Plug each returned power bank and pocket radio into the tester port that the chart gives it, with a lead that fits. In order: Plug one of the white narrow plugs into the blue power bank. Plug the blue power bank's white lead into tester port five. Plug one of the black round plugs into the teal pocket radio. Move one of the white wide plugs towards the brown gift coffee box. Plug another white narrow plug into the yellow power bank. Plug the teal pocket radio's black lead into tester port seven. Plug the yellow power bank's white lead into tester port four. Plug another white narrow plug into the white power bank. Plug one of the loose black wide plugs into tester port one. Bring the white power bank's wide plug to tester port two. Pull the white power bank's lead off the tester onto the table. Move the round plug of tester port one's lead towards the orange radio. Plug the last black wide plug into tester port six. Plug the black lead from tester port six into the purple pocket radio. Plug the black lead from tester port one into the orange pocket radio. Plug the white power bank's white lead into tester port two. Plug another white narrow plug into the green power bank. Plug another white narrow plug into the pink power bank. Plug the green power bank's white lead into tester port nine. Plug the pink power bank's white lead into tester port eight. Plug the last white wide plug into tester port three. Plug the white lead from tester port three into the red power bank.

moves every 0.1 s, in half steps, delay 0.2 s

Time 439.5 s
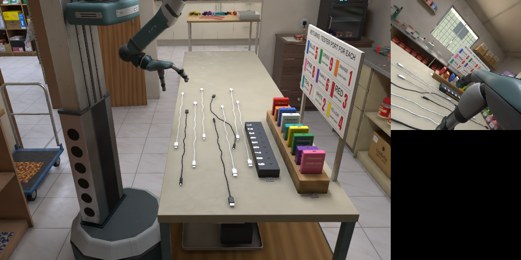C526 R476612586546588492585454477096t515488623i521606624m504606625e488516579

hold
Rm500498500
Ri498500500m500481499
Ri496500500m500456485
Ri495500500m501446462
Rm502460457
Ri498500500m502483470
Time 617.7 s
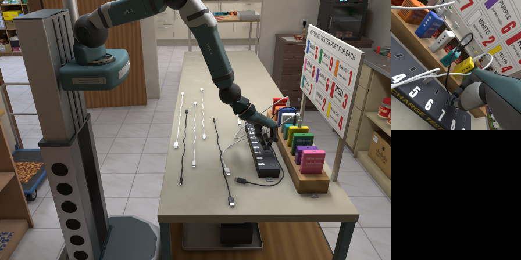C526 R562643503510598484599489494000t513542624i516552626m506544572e487517520

Rt503505499i501496499m500500498
Rt503504499i501497499
hold
Rm500500501
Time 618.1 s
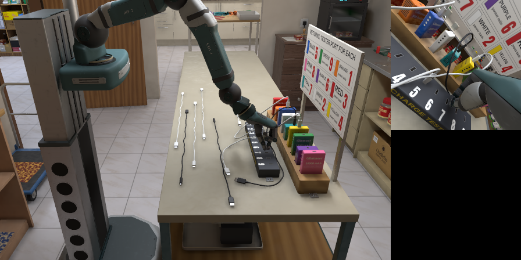C526 R562643503510598484599489494000t513541625i517551626m507544568e487517520

Rt502502499i500501500m500500502
Rt502502499m500500503
Rt502502499i500502500m500500504
Rt502502499
Rt502503499
Ri500501500
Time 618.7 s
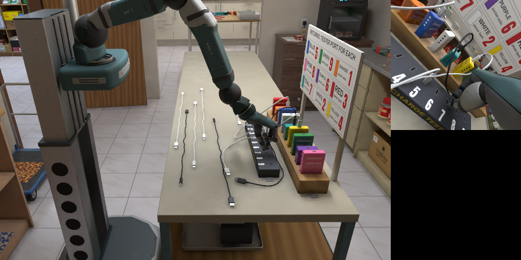C526 R562643503510598484599489494000t513539625i518550625m506543572e487517520

Rt502504499
hold
hold
hold
Ri500502500
Rt502503499
hold
hold
Rt502504499
Rm500500499
hold
hold
hold
hold
Rt501503499
hold
hold
hold
Ri500502500
Rm500500499
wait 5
Ri500503501
hold
Ri500502500
R498494499500502502500t501504498i500499499m500500499
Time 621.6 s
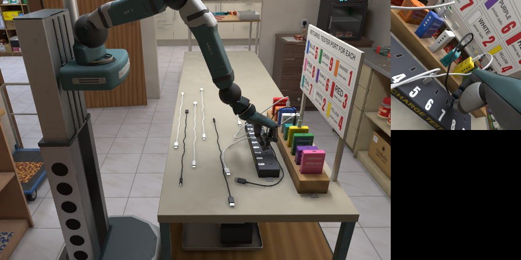C526 R562643503510598484599489494000t513539624i518550625m507544572e487517520

R491468490506506509500m500500498
R482446478510512516500t501503499i500501500
R466458455512518514500t502504499
R452486434509522510500m500500499
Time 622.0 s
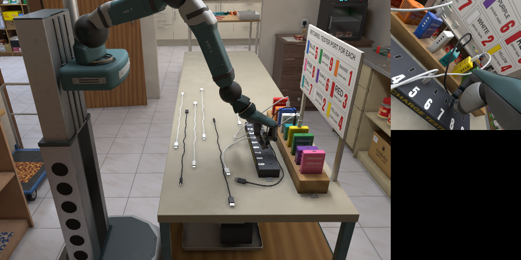C526 R561639501505599486599493490000t513539623i518549625m507544570e485511519

R447510420505522505500m500500499
R445522419502522501500m500500499
R445526421502522500500
R451530426502520500500t501504499
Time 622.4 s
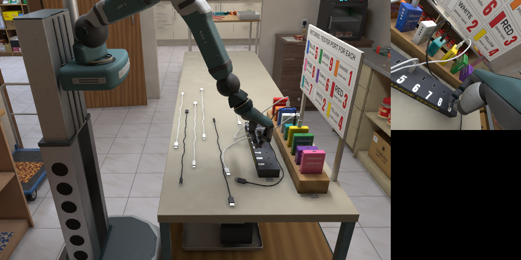C526 R551637488498600492597500475000t513539624i518549625m507544569e481509511

R464536445500514500500
R477538465500508500500
R487538481500504500500
R493534489i500502500
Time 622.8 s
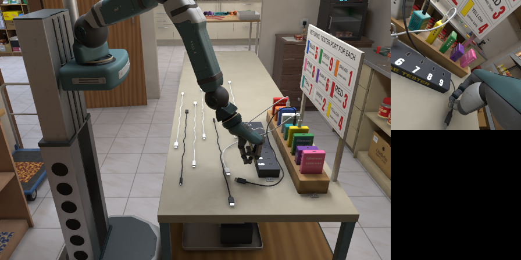C526 R542644475498600494593500463000t513539624i518549625m507544569e480513503

R497530495
R497528495500500500500t501503498i500503500
R495524489498500500500
R493516479
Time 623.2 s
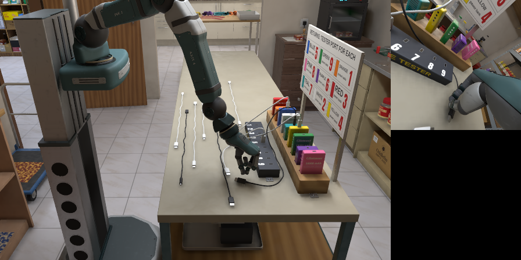C526 R541651473497600494592500461000t513539624i518549625m507544569e481519501

R492508469496500501500i500503500
R491504463496500501500
R494500460494498501500
R499498461495498503500
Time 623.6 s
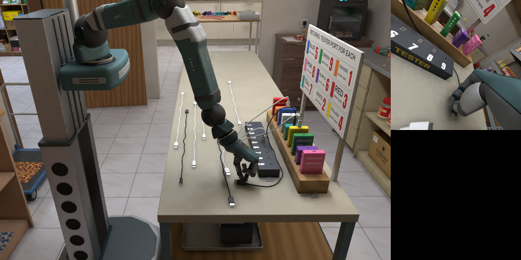C526 R539654468496600491592500461000t513539623i519549625m507544569e480522498

R502500460493496504500
R509500461492494502500
R511500462492494502500
R510496467492496502500
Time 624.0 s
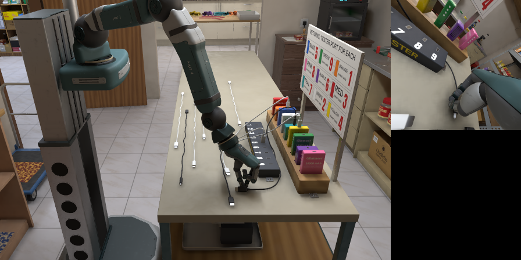C526 R539654459494599486593500463000t513539623i519549625m507544569e479524495

R500472482500504500500t502509498i501497498
R487448499507512496500t503521493i503485492m500500499
R482440509509516496500t505531486i505475484m500501498
R482448511511514495500t507531486i507474485m500500497
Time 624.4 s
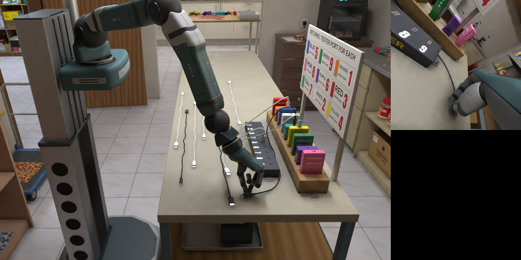C526 R540650454494599485593500463000t512540623i519548625m507544569e477520494

R489470507508510498500m500500497
Rt509519491i504487492m500500497
Rt508515494i503490494
Rt507508498i502497497m500500497
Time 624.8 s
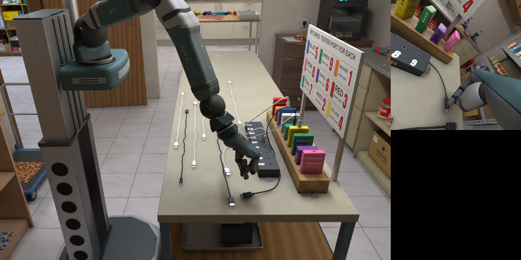C526 R537641456496600491589500455000t509553619i519536619m507545566e475513495

Rt506501502i501504501m500500497
Rt505494505i500511503
Rt505494504m500500499
Ri500508503m500499502
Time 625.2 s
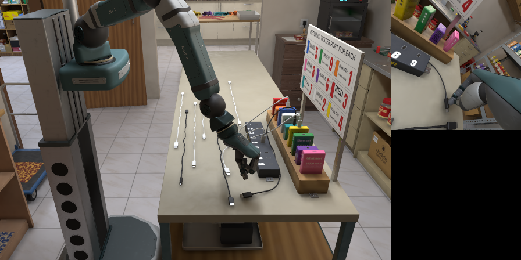C526 R537642456496600491589500455000t509551621i519540620m506545563e475513495

Rt504496502i501507503m500498503
Rt504496502m500498503
Rm500499503
Rm500499503
R497502497503508495500t503495501i502503501
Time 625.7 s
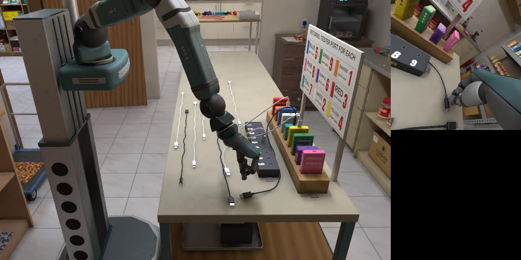C526 R537642456496600491589500455000t509548624i520544621m506545565e475513495

R491506490511526485500t502487502i501512504m500498504
R484508484517538479500t502482502i500522504m500500504
R481510482519540477500t502479502i500524503m500500506
R482510484517540475500t501486500i498514500m500500505
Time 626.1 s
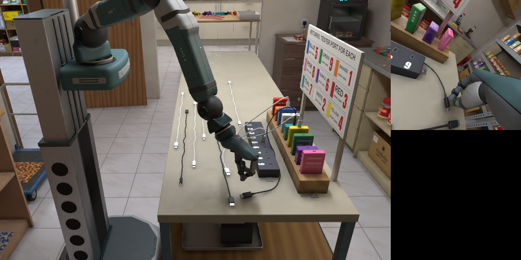C526 R536643454504600499580496441000t511538625i521556624m506544569e474514493

R482510484518540473500t501493499i498506500
R482510484518540473500t502498500i498501501
R480510484518538475500t502500500
R480512484518538473500i498499501
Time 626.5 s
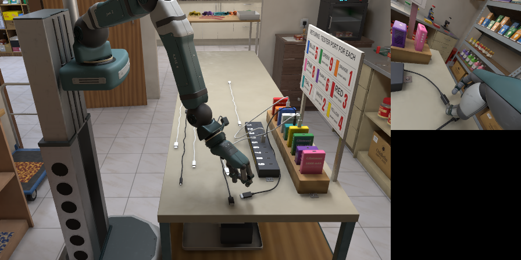C526 R533645451524597508558492419016t512525625i519570625m506544574e473516490

R482512486520538472500i498499500
R480512486520536472500i498499500
R480512486519536470500t501500500
R484508487515528476500i499499500
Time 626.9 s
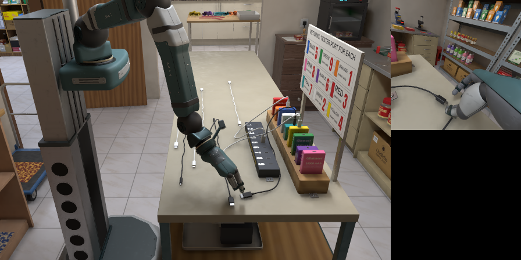C526 R530647448546588512532496405016t513525625i517569625m506544574e472520487

R492506494t502501499i499499500
R498502499501502498500t501501499i499499500
hold
R500500500500500500500
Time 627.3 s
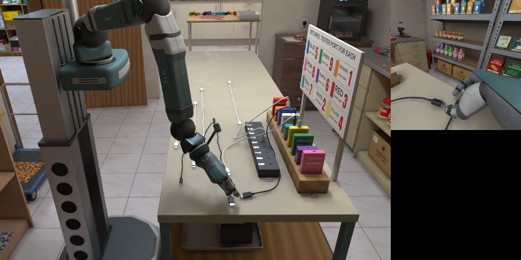C526 R528648447557582511519500402014t515526624i516568626m506544574e471522485

R510502500506498509500t500499500
R530506503515492525500
R545508505521486536500
R549510506524484539500
R540510504520488532500
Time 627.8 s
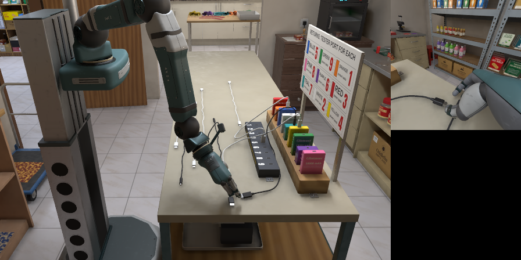C526 R532649448546586519523510403015t515526624i515568626m506544574e472521487

R526512504511492520500
R516514504504496509500
R511514503500498502500
R509510502
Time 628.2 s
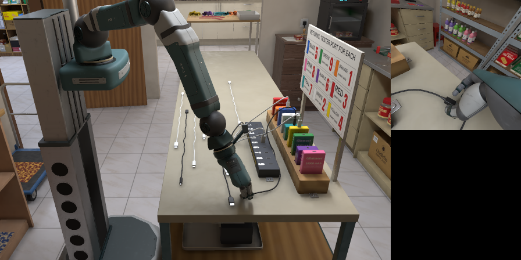C526 R539652449527590533526526407015t515526624i515568626m506544574e475525488

R504506501500500500500
hold
Ri499502500
Ri499503500
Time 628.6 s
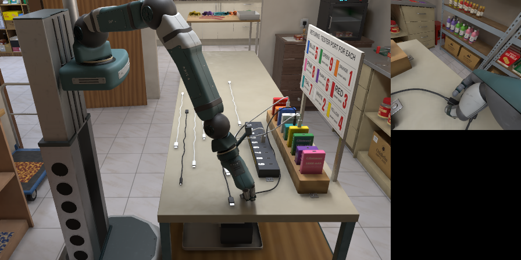C526 R540653449527590534527526407014t515526624i516566625m506544574e476527488

R499504502496500493500t500504500i500497500
R495508505487504481500
R495508505486504479500t500504500
R497506505493502487500t500504500i500497500
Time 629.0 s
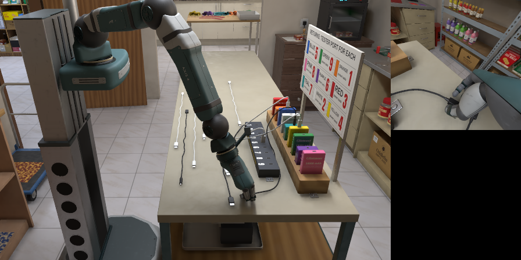C526 R540654449533590529528520406010t515528624i516563625m506544574e475527488

Rt500504500
Rt500504500i500497501
Rt500501500i500501500
Rt500504499i500497499m500500498
